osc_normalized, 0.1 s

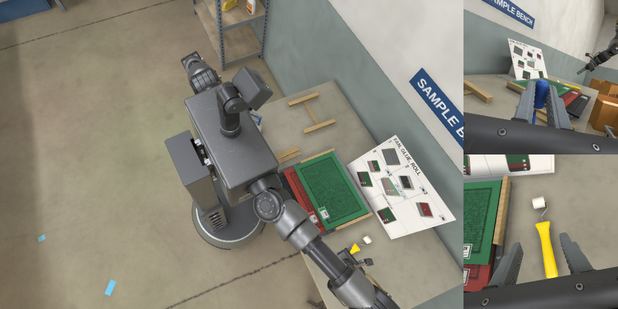R 359 -562 899, 64 7 -76, 12 -99 2, 54. L 309 224 915, 49 -85 20, -87 -50 0, 17. Base. Camera -105 -370 2161, 15 35 -92, 90 -44 -3

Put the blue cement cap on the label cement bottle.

[0.000, 0.000, 0.000, 0.000, 0.000, 0.000, 0.02, 0.002, 0.005, -0.037, 0.000, 0.000, 0.000, 1.00, 0.000, 0.000, 0.000]
